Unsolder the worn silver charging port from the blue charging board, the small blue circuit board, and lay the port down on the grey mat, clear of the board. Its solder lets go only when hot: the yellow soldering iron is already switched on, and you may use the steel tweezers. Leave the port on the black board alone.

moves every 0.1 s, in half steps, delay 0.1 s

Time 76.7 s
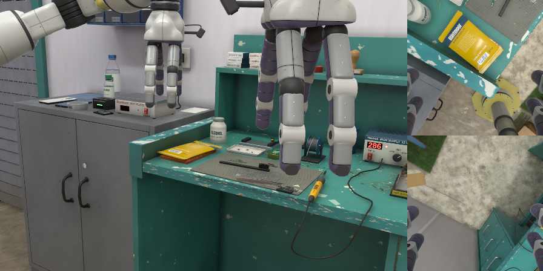C514 R532533390500600500501500600202t529383735i529616735m471616735r471384735e430447331 L472541542500600500499500400201t529617735i529383735m471383735r471617735e384477618

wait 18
Rt500501500i500499500m500499500r500501500 L500500500500498500500t500499500i500501500m500501500r500499500
Rt500512500i500488500m500488500r500512500 L501504499499492499500t500488500i500512500m500512500r500488500
L503508497497484497500
Rt500510499i500490499m500490499r500510499 L506512495497474497500t500490500i500511500m500511500r500489500
Rt500506499i500490499m500490499r500510499 L507514493496468496500t500494500i500511500m500511500r500489500
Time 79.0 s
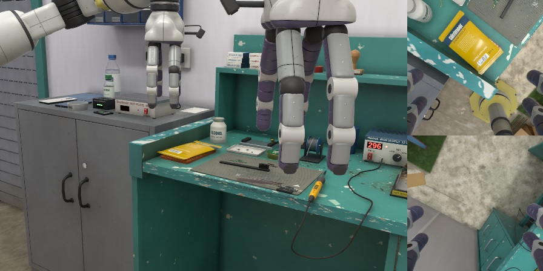C514 R532533390500600500501500600184t529395735i529605735m471605735r471395735e430447331 L472542541501600499507499400184t529605735i529395735m471395735r471605735e383477618

Rt500505500i500489500m500489500r500511500 L509514492494464497500t500495500i500511500m500511500r500489500
Rt500506500i500488500m500488500r500512500 L506514495493464495500t500495500i500511500m500511500r500489500
Rt500508500i500488500m500488500r500512500 L507514493493464495500t500493500i500511500m500511500r500489500
Rt500508500i500488500m500488500r500512500 L507516493493466495500t500492500i500511500m500511500r500489500
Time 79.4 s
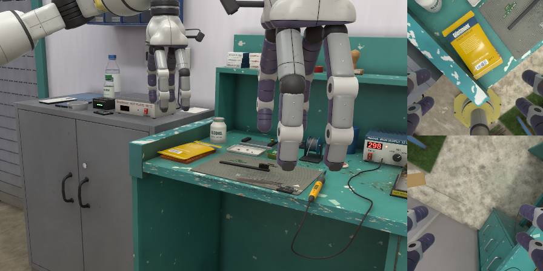C514 R532533390500600500501500600162t529403734i529591735m471591735r471409735e430447331 L474545540504600496533495406163t529598735i529409735m471409735r471591735e383477620

Rt500508500i500488500m500488500r500512500 L510516493492464497500t500492500i500511500m500511500r500489500
Rt500508500i500488500m500488500r500512500 L509516495492464497500t500491500i500511500m500511500r500489500
Rt500509500i500488500m500488500r500512500 L507514493492466497500t500491500i500511500m500511500r500489500
Rt500510500i500488500m500488500r500512500 L507514493492466497500t500491500i500511500m500511500r500489500e491496511
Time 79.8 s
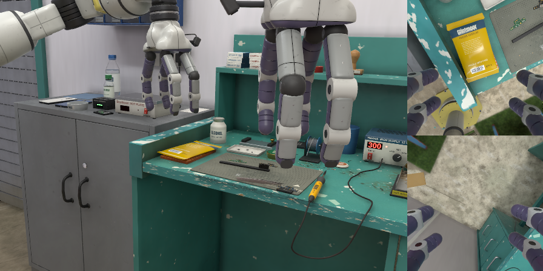C514 R532533390500600500501500600135t529414734i529575734m471575734r471425734e430447331 L476549538508599493557490419137t529586735i529423735m471423735r471577735e382478622

Rt500510500i500488500m500488500r500512500 L507516493490464498500t500491500i500512500m500511500r500488500
Rt500510500i500488500m500488500r500512500 L507516493490466498500t500490500i500512500m500512500r500488500
Rt500510500i500488500m500488500r500512500 L507516493490466498500t500490500i500512500m500512500r500488500
Rt500511500i500488500m500488500r500512500 L507514493490466498500t500491500i500512500m500512500r500488500
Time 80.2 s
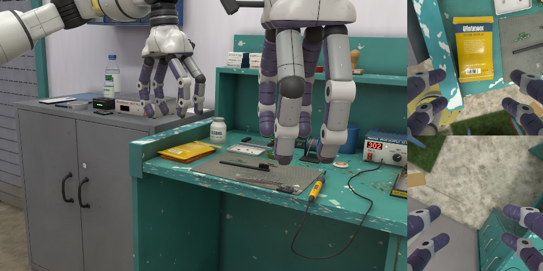C514 R532533390500600500502500600107t529428734i529560734m471560734r471440734e430447331 L478552536511599490576485437110t529573735i529437735m471437735r471563735e380477623

Rt500512500i500488496m500488496r500512496 L507514493490464498500t500489500i500512500m500512500r500488500
Rt500512500i500488488m500488488r500512488 L507516493490466498500t500489499i500512491m500512492r500488492
Rt500512500i500488480m500488480r500512480 L509516495489466500500t500488500i500512484m500512485r500488485
Rt500512497i500488482m500488482r500512482 L509514495489466500500t500488500i500513478m500513478r500487478
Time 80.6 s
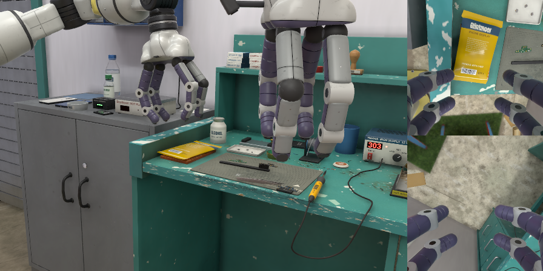C514 R532533390500600500501500600075t529443734i529543726m471543726r471457726e430447331 L480555535515598487590481460079t529559734i529454729m471454730r471546730e380478625

Rt500512489i500489489m500489489r500511489 L507516493489464500500t500488494i500511485m500511484r500489484
Rt500511484i500491496m500491496r500509496 L506516492489466500500t500488485i500510492m500510491r500490491e491494508
Rt500512481 L507516493487466501500t500488480i500509498m500509498r500491498
Rt500510487 L509514495487466501500t500488484i500512500m500512500r500488500
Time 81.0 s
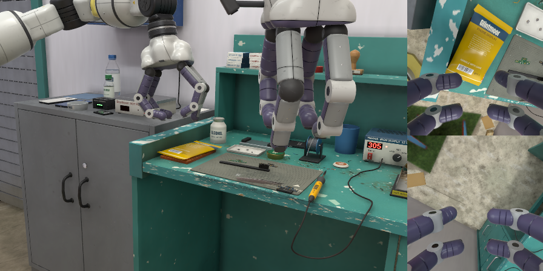C514 R532533390500600500501500600045t529460720i529530711m471530711r471470711e430447331 L482558533519597484597479487048t529542723i529469711m471468711r471531711e378477626

Rt500508494 L507516493487466501500t500491491i500505500m500505500r500495500
Rt500506498 L507516493487466501500t500493496i500505500m500505500r500495500
Rt500496503i500496499m500496499r500504499 L507514493487466501500t500493499m500503500r500497500
Rt500502500i500499500m500499500r500501500 L507514496487466501500t500494500
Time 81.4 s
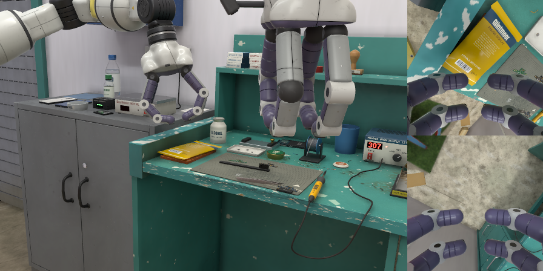C514 R532533390500600500502500600032t529471711i529528711m471528711r471472711e430447331 L483562532522596481597480514027t529530711i529477711m471477711r471523711e378477628

L507516493486466502500t500495500
L507516493486466502500t500495500
Ri500501500m500501500r500499500 L507516493486466502500t500499499i500503499m500503499r500498499
L507514493486468502500t500497498i500507497m500506497r500494497
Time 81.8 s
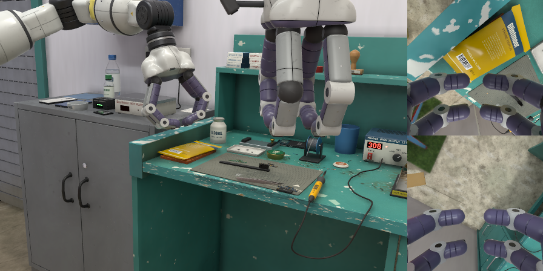C514 R532533390500600500501500600030t529472711i529527711m471527711r471473711e430447331 L485565530526594478590484540018t529523711i529479711m471479711r471521711e377478629

L507516493484468504500t500498500i500499500m500499500r500501500
L507518493484466504500i500498501r500502501
L507516493484466504500
L507512493484470504500
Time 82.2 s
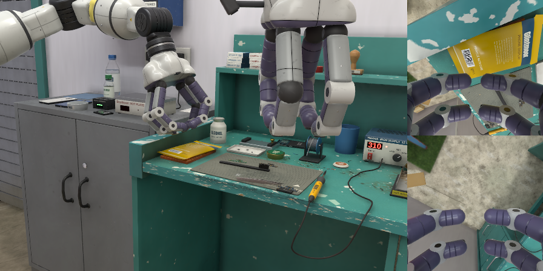C514 R532533390500600500501500600030t529472711i529527711m471527711r471473711e430447331 L487568528529592475577493563015t529521710i529480710m471480710r471520710e376478630

L507512496487474504500e496494501
L506512497491480502500e497494500
L502504496494490500500e499498501
hold
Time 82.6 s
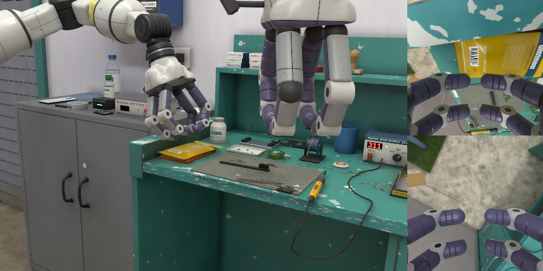C514 R532533390500600500502500600030t529472711i529527711m471527711r471472711e430447331 L489570527532591473565500576015t529521711i529480710m471479710r471520710e376477630

hold
hold
hold
hold
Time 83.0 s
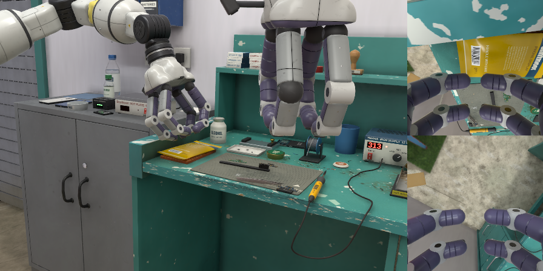C514 R532533390500600500501500600030t529472711i529527711m471527711r471472711e430447331 L488570527532591472565500576015t529521711i529480710m471479710r471520710e376477630

hold
R500498497
R500498494501498499500
R499496493
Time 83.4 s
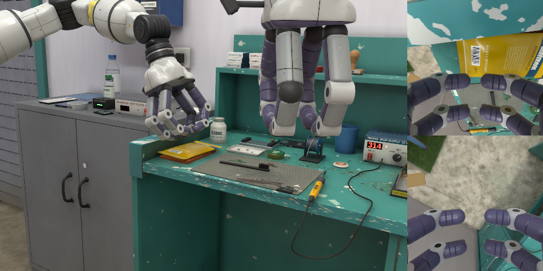C514 R533533390500600500501500600030t529472711i529527711m471527711r471472711e430447331 L488570527532591472565500576015t529521711i529480710m471479710r471520710e376478630

R498496491504498499500
R499494490504498499500
R499494487503496497500
R499494487503496497500
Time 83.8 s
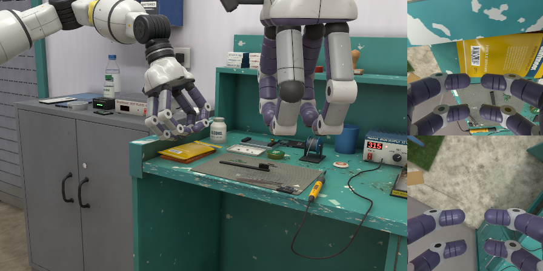C514 R532532388501600503500497600030t529472711i529528711m471528711r471472711e428449327 L488570527532590472565500576015t529521711i529480710m471479710r471520710e376478630

R498494489506496497500
R498494486506496497500e485508481
R498494483506496497500e484508479
R498492486504496496500e484510477
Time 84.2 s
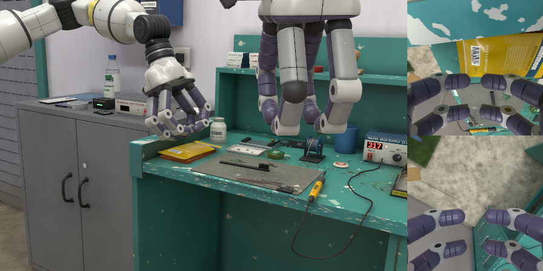C514 R532530385503600506496494600030t529472711i529528711m471528711r471472711e425451323 L488570527532590472565500576015t529521711i529480710m471479710r471520710e376478630

R498492483506494495500e484514474
R498492483507492496500e483516472
R498492483509492495500
R498492483509494495500
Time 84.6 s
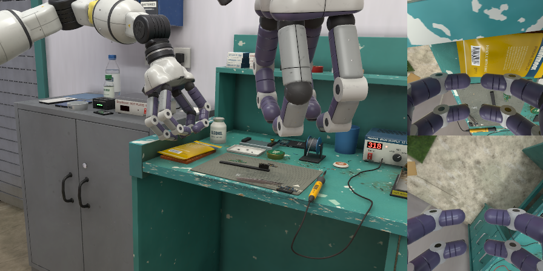C514 R532529382506599512491489599030t529472711i529528711m471528711r471472711e422454317 L488570527532590472565500576015t529521711i529480710m471479710r471520710e376478630

R495492483509492495500
R496494484509492495500e481522471
R496496484507490493500
R495494486507490493500
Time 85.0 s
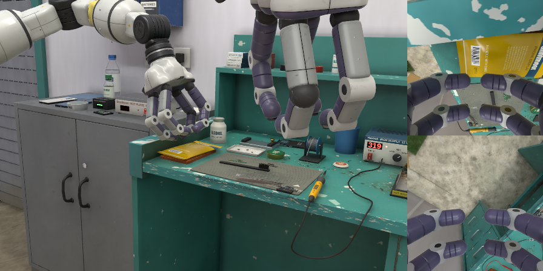C514 R531527379510598518485483597030t529472711i529528711m471528711r471472711e418460310 L488570527532590472565500576015t529521711i529480710m471479710r471520710e376478630

R496492487509490492500
R498496486510490493500e484534468
R498496489510488493500e486534470
R498496491510486491500e486536470
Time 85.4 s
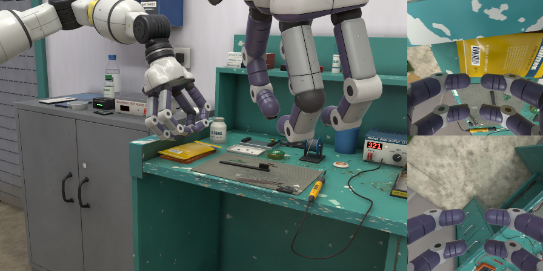C514 R531526377513596525477479595030t529472711i529528711m471528711r471472711e415465304 L488570527532590472565500576015t529521711i529480710m471479710r471520710e376478630

R497496494510486491500
R497496497510486491500
R499496499512486489500
R499496501512486489500
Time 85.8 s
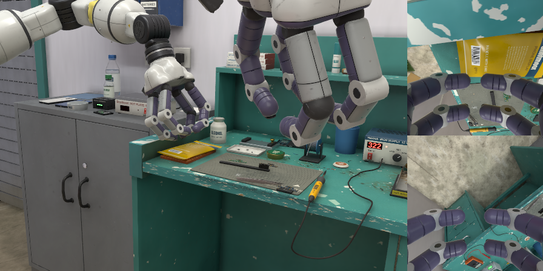C514 R530525376517593534466474590030t529472711i529528711m471528711r471472711e413474298 L488570527532590472565500576015t529521711i529480710m471479710r471520710e376478630

R498496504510484488500e493548474
R500496508510482488500
R500496511512482486500
R501498513512482486500
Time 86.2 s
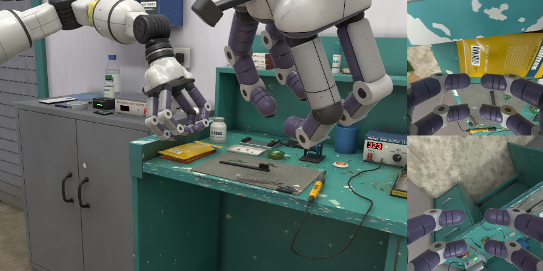C514 R530523378521587544451470582030t529472711i529528711m471528711r471472711e411488291 L488570527532590472565500576015t529521711i529480710m471479710r471520710e376478630

R502502517510482488500
R503504519509482486500
R505510520509482486500 L501500501
R505518520508480488500e517562492
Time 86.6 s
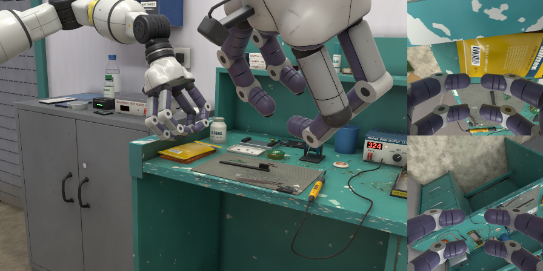C514 R531523381524581553438471572030t529472711i529528711m471528711r471472711e413500288 L488570527532590472565500576015t529521711i529480710m471479710r471520710e376478630

R507528523505480490500e528566498
R509540527505480490500e535570503
R509550530503478492500e535570506
R511558536500476492500e543574512
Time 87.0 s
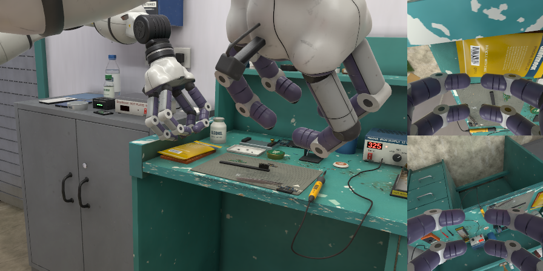C514 R532530387521577560425473561030t529472711i529528711m471528711r471472711e419514288 L489570527532590472565500576015t529521711i529480710m471479710r471520710e376478630

R514566542496476493500e549572518
R514572547495476494500
R509574554495476494500e557568529
R510576564492474494500e559564535
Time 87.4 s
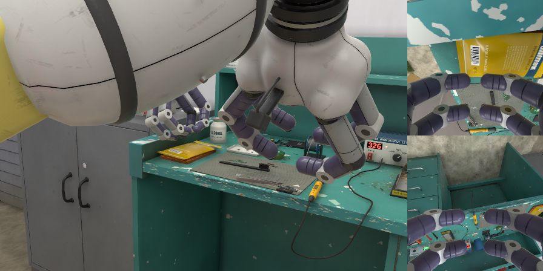C514 R534543396515577562414479547030t529472711i529528711m471528711r471472711e429528293 L489570527532591472565500576015t529521711i529480710m471479710r471520710e376477630

R508572571490472493500e563556542
R507566578490470493500e567550550
R505566585489468491500e570546555
R505558588489468491500e567538558
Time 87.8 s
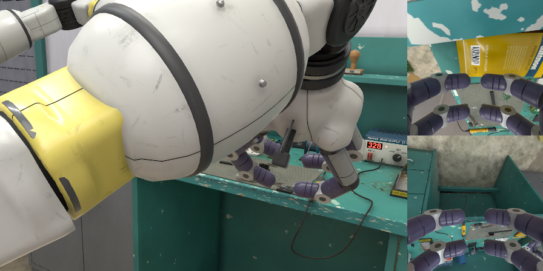C514 R536559411506580559405486529030t529472711i529528711m471528711r471472711e442539302 L489571527532591473565500576015t529521711i529480710m471479710r471520710e376478630

R499548593489468488500e564534561
R499544596488468487500e565524565
R496538596488468487500e564514566
R493530596488466487500e561512569
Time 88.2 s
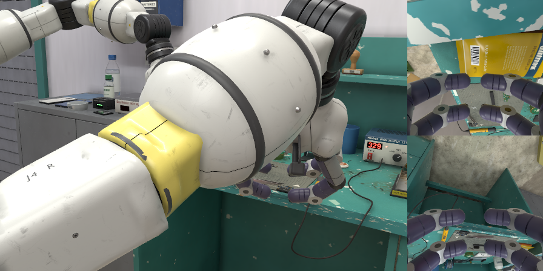C514 R535569430499585553400496505030t529472711i529528711m471528711r471472711e456545316 L489570527532591473565500576015t529521711i529480710m471479710r471520710e376478630

R493524596486466485500e559506573
R492520597485466484500e558496575
R490516593485468484500e553490573
R488510590484466482500e549484571
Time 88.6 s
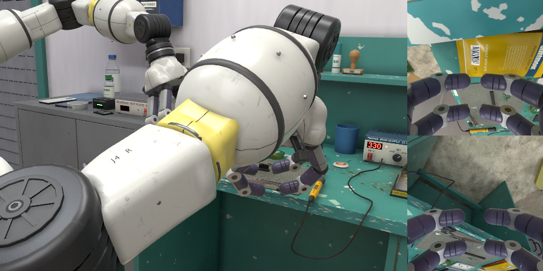C514 R534574449496590543402505480030t529472711i529528711m471528711r471472711e469545332 L489570527532591473565500576015t529521711i529480710m471479710r471520710e376478630

R488504590485466481500e548480576
R486500586485468481500e542478573
R487500580484470482500e538472571
R487498572484472482500e535466571
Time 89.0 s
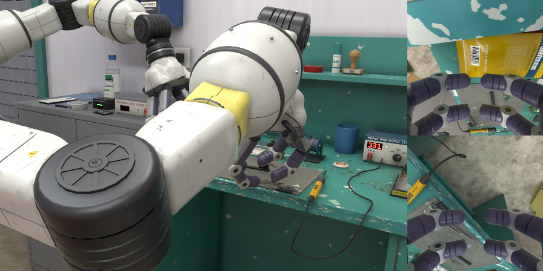C514 R531576467498595532412513455030t529472711i529528711m471528711r471472711e478540348 L489570527532591472565500576015t529521711i529480710m471479710r471520710e376478630

R490494566484474482500e530460565
R492492556482476484500e527458565
R495492548484480485500e522458556
R498494540484482485500e518456552
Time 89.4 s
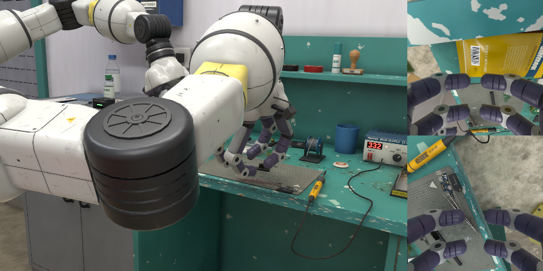C514 R529575480505598519424516438030t529472711i529528711m471528711r471472711e484531362 L489570527532591472565500576015t529521711i529480710m471479710r471520710e376478630

R502494528484486488500e512454543
R506494521485488489500e510452540
R509494516485490489500e506454533 Le500498500
R510498507485494489500e505454526
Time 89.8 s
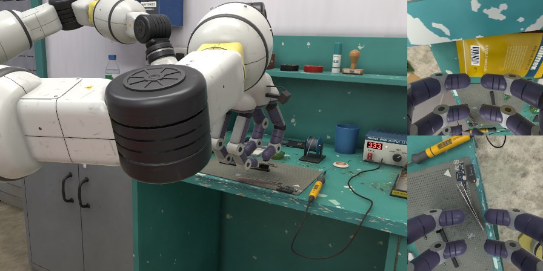C514 R531574485511599508432513428030t529472711i529528711m471528711r471472711e486521371 L489570527532591472565500576015t529521711i529480710m471479710r471520710e376478630

R511496503486496491500e500456521
R514494498486498491500e499454520
R517492495488498492500e499460520
R517492492488498492500e498458518
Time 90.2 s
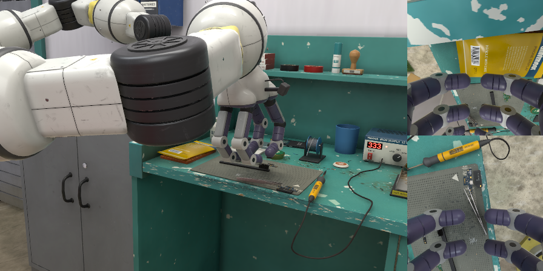C514 R533573485517598498435510425030t529472711i529528711m471528711r471472711e486512376 L489570527532591472565500576015t529521711i529480710m471479710r471520710e376478630

R517490489488498492500e497462514
R516492488488500492500e495460513
R516490488489500491500e495462513
R518488487489500491500e495466513
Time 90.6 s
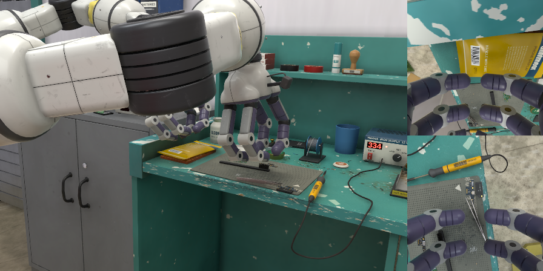C514 R537572482522597489436506424030t529472711i529528711m471528711r471472711e486504379 L489570527532591472565500576015t529521711i529480710m471479710r471520710e376478630

R516488488489500494500e495470513
R516490488490500495500e494464514
R515488486492500494500e494466511
R513486485492502494500e494472508
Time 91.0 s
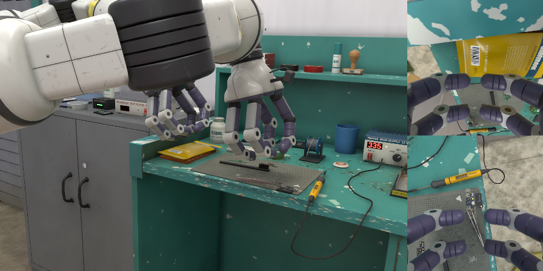C514 R541569479526595482436503423030t529472711i529528711m471528711r471472711e484497382 L489570527532591472565500576015t529521711i529480710m471479710r471520710e376478630

R515488486492502494500e494474508 L500500500
R513490488492500494500e495478510
R510490491493500495500e495482507
R509490489494500497500e496484504
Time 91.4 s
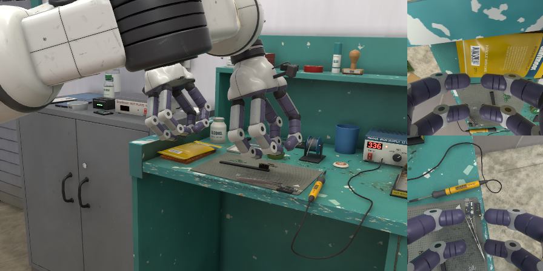C514 R544567476530593477436501423030t529472711i529528711m471528711r471472711e483493383 L489570527532591472565500576015t529521711i529480710m471479710r471520710e376478630

R509492489494502497500e496484504
R509492492496502496500e496484504
R506492495497500497500e497490503
R504494496497500497500e497490503
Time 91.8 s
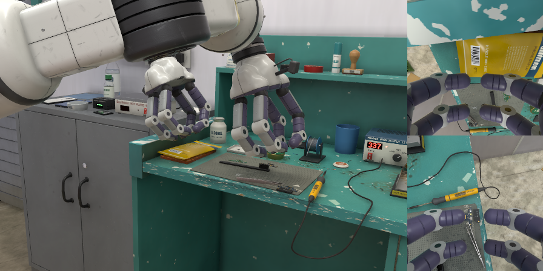C514 R546565474531591474435500424030t529472711i529528711m471528711r471472711e483490384 L489570527532591472565500576015t529521711i529480710m471479710r471520710e376478630

R503498494
hold
hold
hold
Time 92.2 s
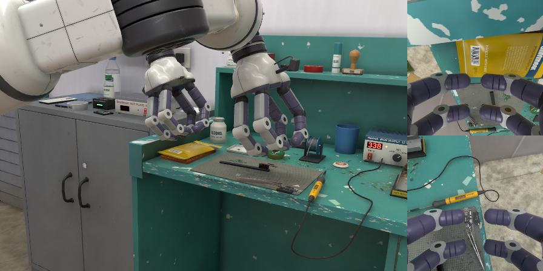C514 R546564473532591473435500424030t529472711i529528711m471528711r471472711e482489384 L489570527532590472565500576015t529521711i529480710m471479710r471520710e376478630

R506510500
R511522500
R518540502
R521550502
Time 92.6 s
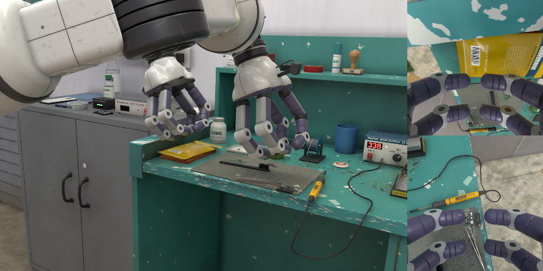C514 R549569473532591473435500424030t529472711i529528711m471528711r471472711e483492385 L489570527532591472565500576015t529521711i529480710m471479710r471520710e376478630

R521552502
R521552502
R518544502
R514536501
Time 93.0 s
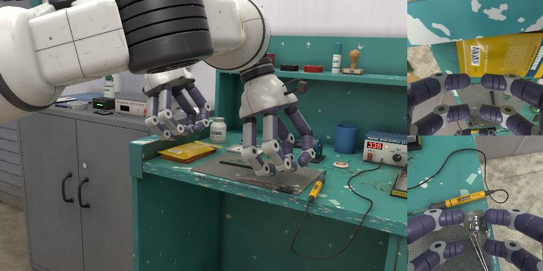C514 R553579474531591472435499424030t529472711i529528711m471528711r471472711e485497387 L489570527532591472565500576015t529521711i529480710m471479710r471520710e376477630

R507526502
R501520501
R500518500
R500516500
